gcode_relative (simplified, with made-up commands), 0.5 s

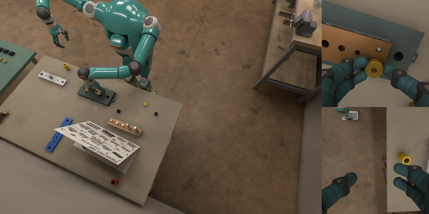R 294 -372 1068, 1 0 -100, 100 0 1, 53, tips 0 -36 145, 12 34 146, -12 34 146. L 525 5 941, 1 1 -100, -23 97 1, 22, tips 0 20 145, 12 -19 147, -12 -19 147. Base. Camera 879 661 1983, -36 -17 -92, -38 93 -2

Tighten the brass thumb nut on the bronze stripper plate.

T1 G91 G1 X0.0 Y0.0 Z0.0 A0.0 B0.0 C0.0 S53.2
T2 G91 G1 X1.6 Y-0.8 Z-0.3 A0.0 B0.0 C-44.2 S2.8
T2 M100 (thumb) 0.0 -12.4 -5.1
T2 M100 (index) 0.0 9.0 -3.0
T2 M100 (middle) 0.0 8.8 -3.2
